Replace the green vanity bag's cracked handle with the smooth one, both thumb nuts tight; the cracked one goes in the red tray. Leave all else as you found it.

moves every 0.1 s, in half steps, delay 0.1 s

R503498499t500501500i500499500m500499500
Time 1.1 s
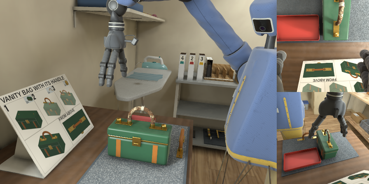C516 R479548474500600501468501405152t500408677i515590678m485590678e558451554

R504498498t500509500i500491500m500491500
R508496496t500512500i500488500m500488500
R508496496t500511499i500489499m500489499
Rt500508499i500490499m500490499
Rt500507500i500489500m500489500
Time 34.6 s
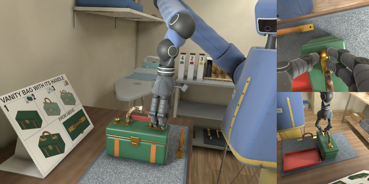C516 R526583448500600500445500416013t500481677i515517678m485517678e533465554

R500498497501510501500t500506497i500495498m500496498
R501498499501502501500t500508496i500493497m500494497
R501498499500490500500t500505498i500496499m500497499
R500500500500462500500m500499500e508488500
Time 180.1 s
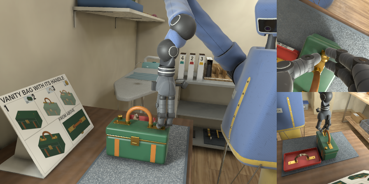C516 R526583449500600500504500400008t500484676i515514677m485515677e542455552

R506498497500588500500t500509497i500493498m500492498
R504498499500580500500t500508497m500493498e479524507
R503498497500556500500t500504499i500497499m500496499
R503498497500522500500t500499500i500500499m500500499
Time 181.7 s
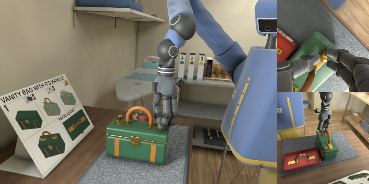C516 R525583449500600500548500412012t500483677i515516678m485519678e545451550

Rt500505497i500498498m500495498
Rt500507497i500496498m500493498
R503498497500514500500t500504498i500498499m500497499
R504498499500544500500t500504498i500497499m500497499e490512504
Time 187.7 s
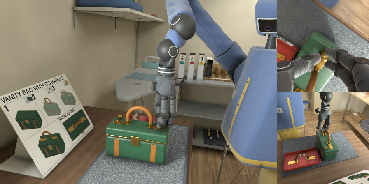C516 R526583449500600500518500402007t500485676i515513677m485515678e543454551

R506498497500594500500
R506498497500586500500i500493498m500491497e477526508
R504500499501578499500t500508497i500495498m500493497
R503500497501550499500t500503499i500498499m500497499
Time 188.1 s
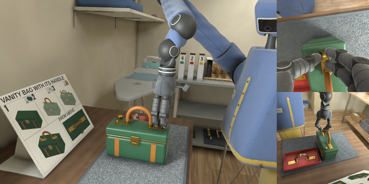C516 R526583449500600500450500413006t500485676i515513677m485515678e537460553

R503500497t500499500i500501500m500501500
Rt500498500i500502500m500502500
R501500499500496500500t500496500i500503500m500503500
R501500499500472500500t500496500i500504500m500504500e508490500
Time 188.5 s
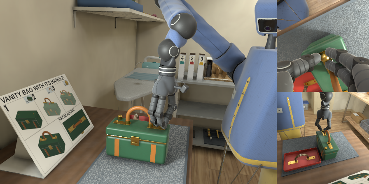C516 R527583449500600500432500426008t500484676i515514677m485516678e535463553

R500498500500442500500
R500498500499420501500
R499498499499410501500t500499500i500502500e521474493
R499498499500404500500t500498500
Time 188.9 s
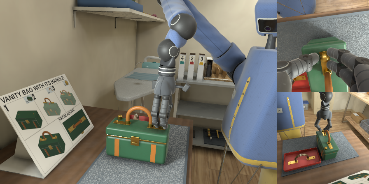C516 R526583449500600500466500406016t500480676i515518677m485520678e538460553

R499498499501402501500t500499501i500501501e525472489
R500498497500410500500t500503501i500497501m500496501
R500498497500420500500e523478489
R499500499499444501500t500505500i500495500m500495500
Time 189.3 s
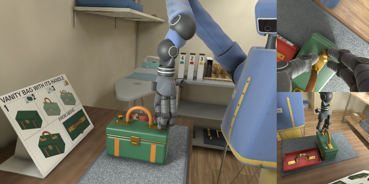C516 R526583449500600500536500407017t500480677i515519678m485519678e544453550

R501498499499476501500t500502499i500498499m500498499
R501498499500494500500t500506498i500495498m500495498
Rt500509496i500493497m500493497
R503498497500520500500t500510496m500492497
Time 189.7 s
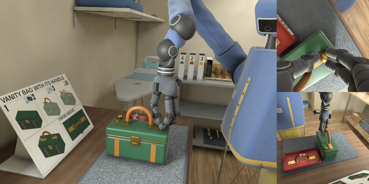C516 R525583449500600500559500420010t500483676i515515678m485516678e546451549

R504498499500552500500t500507497i500495499m500494498
R504498499500574500500t500508497i500496499e477522508
R504498499500586500500t500509497i500495498m500493498
R504498499500594500500t500510496i500493497m500492497e473528510
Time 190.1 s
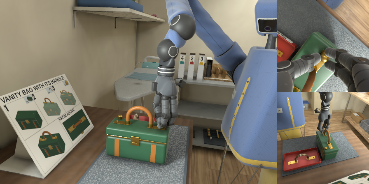C516 R526583449500600500529500404007t500484676i515513677m485515678e543454551

R504498499501594499500
R506498497501590499500e476528507
R504498499500584500500
R504498499500568500500t500506497i500496498m500495498
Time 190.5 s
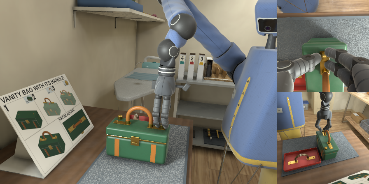C516 R526583449500600500459500409006t500485676i515513677m485514678e538460553

R503498497500536500500t500501500i500499500m500499500e492510500
Rt500499500i500501500m500501500
Rt500498500i500503500m500503500
R501500499500490500500t500497500i500504500m500504500
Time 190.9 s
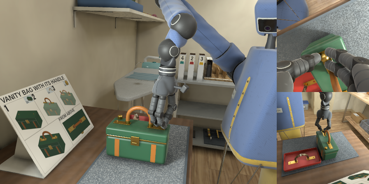C516 R526583449500600500433500426008t500484676i515514677m485515678e536462553

R500498500500462500500t500496500i500504500m500504500
R500498500500432500500i500503500e516482496
R500498500500414500500i500502500
R499498499501406501500t500499500i500502500e524474490
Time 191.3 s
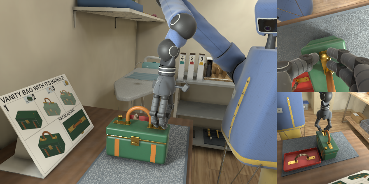C516 R526583449500600500456500410016t500480676i515518677m485519678e537460553

R499500499501404501500t500499500
R500498497500406500500t500503500i500497500m500496500e524474490
R500498497500414500500t500504500i500497500
R500498497499426501500m500495500
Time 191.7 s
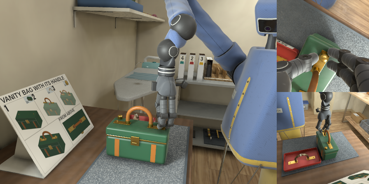C516 R526583449500600500527500404017t500480676i515519677m485519678e543454550

R500500497500456500500t500504500i500497500m500496500e510490496
R501498499500486500500t500499500i500497501m500501500
R501498499500498500500t500501499i500501500m500499499
R501500499500504500500t500505498i500498499m500495498
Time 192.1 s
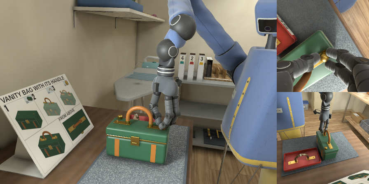C516 R525583449500600500559500419010t500483677i515515678m485516678e546451549

R503500500500532500500t500508497i500496498m500493498
R504498499500562500500e480520511
R504498499500582500500t500507497
R506498500500590500500t500509497i500495498m500493498e475526511
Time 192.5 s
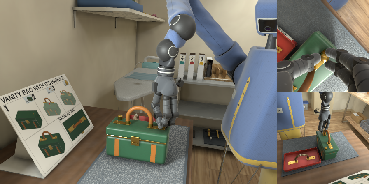C516 R525583449500600500538500408008t500484676i515514677m485514678e544453550

R504498499500594500500t500509496m500492497
R506498497501594499500e473530507
R506498497501588499500t500509497i500494498m500491497
R506500497500580500500t500508497m500492497e479526504
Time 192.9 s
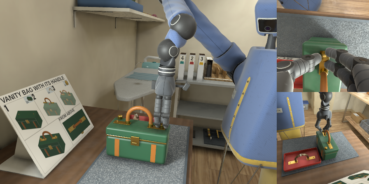C516 R526583449500600500468500405006t500486675i515514677m485514678e538459553

R503498497500556500500t500504499i500497499m500496499
R503498497500524500500t500499500i500501500m500501500
Rt500498500i500502500m500502500
Rt500497500i500503500m500503500
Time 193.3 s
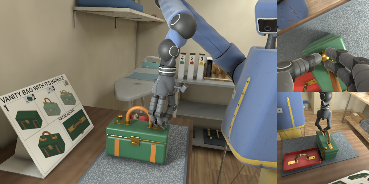C516 R526583449500600500432500426007t500485676i515514677m485515678e535463554

Rt500497500i500504500m500503500
hold
Ri500502500m500502500
R501498499500480500500
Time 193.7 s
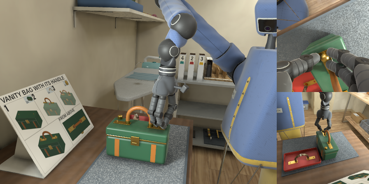C516 R527583449500600500432500426013t500482676i515518677m485518678e535463554

R500498500500448500500t500499500m500502500e513486496
R500498500500424500500t500498501i500501501
R499498499501412501500t500497501i500502501e520476492
R499498499501408501500e523472489
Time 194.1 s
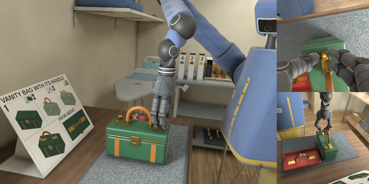C516 R526583449500600500462500408016t500481676i515519677m485520678e538460553

R499500499500408500500
R500498497500410500500t500505500i500496500m500495500e523476492
R499500499499416501500t500505500
R500498497499432501500t500505500i500495500m500495500e520480492
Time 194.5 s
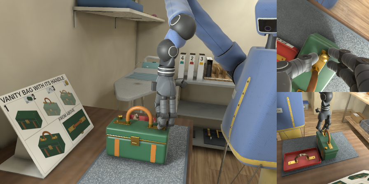C516 R526583449500600500531500405017t500480677i515519678m485519678e543454550

R500498497500464500500t500501500i500499500m500499500
R503498497500488500500t500504498i500498499m500497499
R501500499t500508497i500495498m500495498
R501500499500510500500t500505498i500497499m500497499
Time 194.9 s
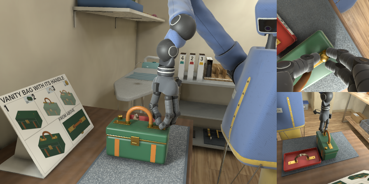C516 R525583449500600500560500420010t500483677i515516678m485516678e546451549

R504498499500540500500
R504498499500566500500t500505498i500497499m500496498e479522510
R504498499500584500500t500507497m500495498
R506498500501592499500t500508496i500496498m500494497e473530510
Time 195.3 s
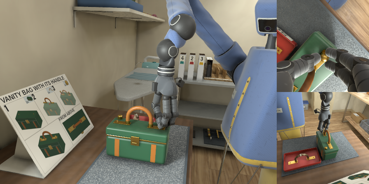C516 R525583449500600500536500407008t500484676i515514677m485515678e544453551

R506498497501594499500t500509496i500495498m500494498
R506500497500594500500i500494498m500493498e475528508
R506498497500586500500t500508497i500494498
R504498499500576500500t500507498i500495498m500494498
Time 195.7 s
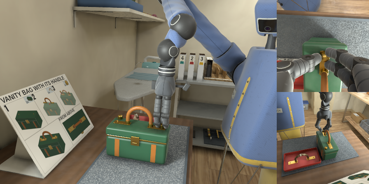C516 R526583449500600500465500406006t500486675i515514677m485515677e538459553

R503500497500550500500t500502499i500498499m500497499
R501500499t500499500i500501500m500501500
Rt500497500i500503500m500502500
R501500499500496500500t500496500i500504500m500503500
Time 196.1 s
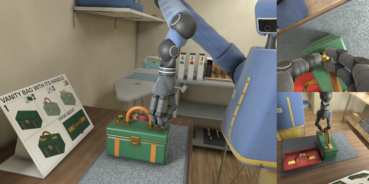C516 R527583449500600500433500426006t500486675i515514677m485515678e535463554

R501500499500472500500m500503500e510488496
R500498500501442501500
R500496500501422501500
R499498499500410500500e521476493
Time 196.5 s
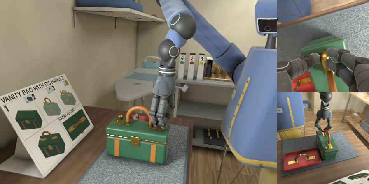C516 R526583449500600500451500413013t500482675i515518677m485518678e537460553

R497498497500404500500
R499498499500402500500t500498501i500502501e524474490
R500498497500408500500t500502501i500498501m500496500
R500498497499420501500
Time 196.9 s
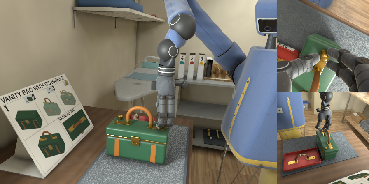C516 R526583449500600500521500402014t500482675i515518677m485519678e543454551

R500500497499446501500t500503501i500496501e514486492
R501500499500476500500t500499500i500501500m500501500
Rt500503499i500498499m500498499
R501500499t500508496i500495497m500495498
